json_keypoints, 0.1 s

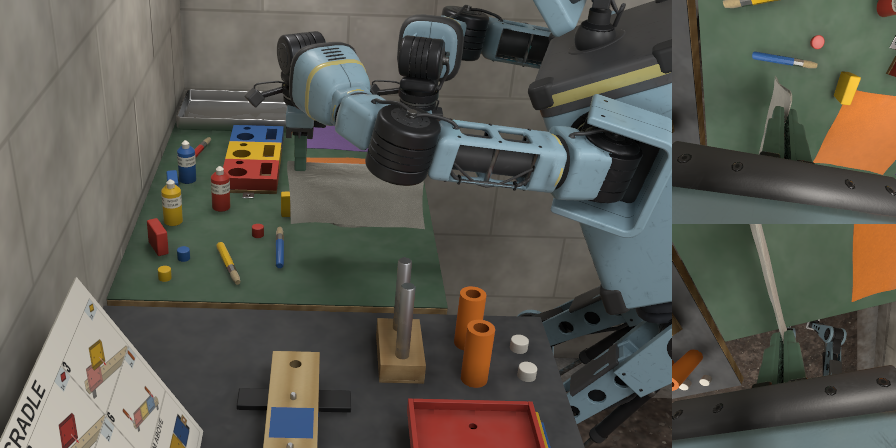R 383 161 188, 0 -1 -100, 30 -95 1, 2. L 579 219 186, 0 0 -100, 30 -95 0, 3. Base. Camera 82 1567 898, 26 -82 -50, -95 -32 3
{"right": {"points": [382.6, 162.0, 308.3, 379.7, 171.5, 188.2, 386.4, 150.1, 188.5]}, "left": {"points": [578.6, 219.2, 306.4, 582.2, 208.6, 186.3, 575.4, 230.4, 186.4]}, "base": [0.0, 0.0, 0.000]}

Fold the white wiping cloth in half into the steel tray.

{"right": {"points": [387.6, 160.5, 306.8, 384.3, 169.0, 186.7, 390.2, 149.9, 186.9]}, "left": {"points": [583.3, 217.6, 304.1, 586.9, 205.9, 184.0, 579.2, 230.3, 184.1]}, "base": [34.2, -7.3, -0.058]}
